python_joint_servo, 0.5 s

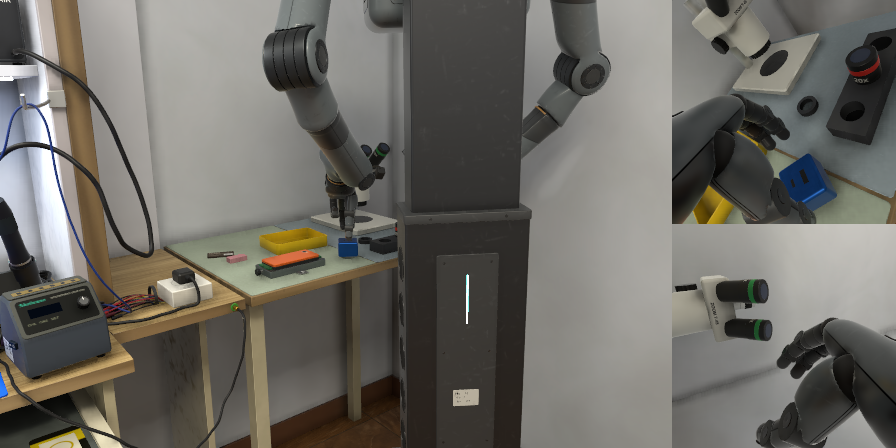R joints 20 27 -92 73 -84 -80 98, 428 -5 961, 90 -21 -38, 43 60 68, 60, tips 16 8 124, 27 85 125, 6 85 125, -13 40 66. L joints -43 16 -29 99 -45 -23 56, 262 201 832, 2 -1 -100, -100 1 -2, 75, tips 17 0 124, 28 -92 125, 6 -91 124, -13 -40 66. Torso joints 894. Base. Camera -1078 251 1178, 97 -2 -24, -2 -100 -2
right.servo_j([0.344, 0.479, -1.609, 1.272, -1.464, -1.390, 1.711])
right.gripper.move(0.060)
right.move_thumb(0.016, 0.008, 0.124)
right.move_index(0.027, 0.085, 0.125)
right.move_middle(0.006, 0.085, 0.125)
right.move_ring(-0.013, 0.040, 0.066)
left.servo_j([-0.749, 0.287, -0.512, 1.728, -0.778, -0.401, 0.971])
left.gripper.move(0.075)
left.move_thumb(0.017, 0.000, 0.124)
left.move_index(0.028, -0.092, 0.125)
left.move_middle(0.006, -0.091, 0.124)
left.move_ring(-0.013, -0.040, 0.066)
torso.move(0.894)
base.move(0.000, 0.000, 0.000)

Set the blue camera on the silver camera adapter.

right.move_thumb(0.017, 0.008, 0.124)
left.servo_j([-0.703, 0.223, -0.457, 1.570, -0.832, -0.277, 0.968])
left.gripper.move(0.060)
left.move_thumb(0.017, -0.007, 0.124)
left.move_index(0.027, -0.084, 0.125)
left.move_middle(0.006, -0.082, 0.124)
